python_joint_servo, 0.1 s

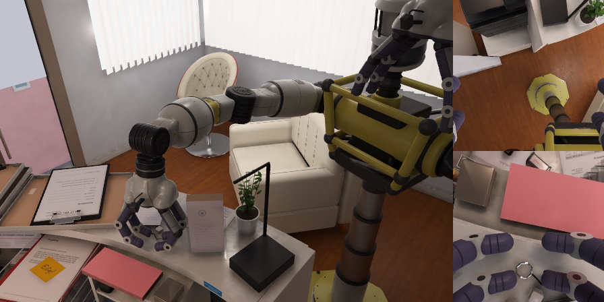R joints 103 -1 -95 28 -77 87 -106, 993 -64 24, 16 14 -98, 71 -71 1, 36, tips 29 -31 211, 29 30 211, -29 30 211, -29 -30 211. L joints 157 37 -100 88 -41 115 -31, 441 288 486, 13 0 -99, 0 -100 0, 202, tips 29 117 235, 29 -117 235, -29 -117 235, -29 117 235. Torso joints 620. Camera 1199 720 835, -44 -73 -53, -85 53 -2
right.servo_j([1.790, -0.023, -1.658, 0.484, -1.342, 1.513, -1.843])
right.gripper.move(0.036)
right.move_thumb(0.029, -0.031, 0.211)
right.move_index(0.029, 0.030, 0.211)
right.move_middle(-0.029, 0.030, 0.211)
right.move_ring(-0.029, -0.030, 0.211)
left.servo_j([2.740, 0.638, -1.751, 1.541, -0.718, 2.015, -0.541])
left.gripper.move(0.202)
left.move_thumb(0.029, 0.117, 0.235)
left.move_index(0.029, -0.117, 0.235)
left.move_middle(-0.029, -0.117, 0.235)
left.move_ring(-0.029, 0.117, 0.235)
torso.move(0.620)

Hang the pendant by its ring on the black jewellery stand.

right.servo_j([1.784, -0.039, -1.653, 0.449, -1.334, 1.526, -1.860])
right.gripper.move(0.033)
right.move_thumb(0.029, -0.033, 0.213)
right.move_index(0.029, 0.026, 0.209)
right.move_middle(-0.029, 0.026, 0.209)
right.move_ring(-0.029, -0.027, 0.209)
left.servo_j([2.740, 0.639, -1.751, 1.542, -0.718, 2.015, -0.541])
